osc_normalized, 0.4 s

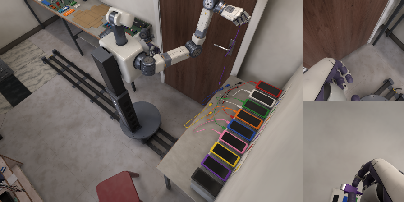R 520 -554 1401, 32 -59 -74, -21 -81 55, 4, tips 18 33 106, 19 59 109, 6 45 62, -10 42 56, -22 42 51. L 365 63 873, -51 -44 -74, -86 21 46, 14, tips 17 -26 106, 17 -67 108, 7 -43 74, -10 -40 66, -21 -39 60. Base. Camera -436 -925 2104, 31 45 -84, 72 -68 -10

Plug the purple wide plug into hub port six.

[0.000, 0.000, 0.000, 0.000, 0.000, 0.000, 0.99, 0.000, 0.000, 0.000, 0.000, 0.000, 0.000, 0.000, 0.000, 0.000, 0.000, 0.000, 0.000, 0.000, 0.000, 0.000, 0.000, 0.000, 0.000, 0.000, 0.000, 0.000, 0.70, 0.000, 0.000, 0.000, 0.000, 0.000, 0.000, 0.000, 0.000, 0.000, 0.000, 0.000, 0.000, 0.000, 0.000, 0.000, 0.000, 0.000, 0.000]
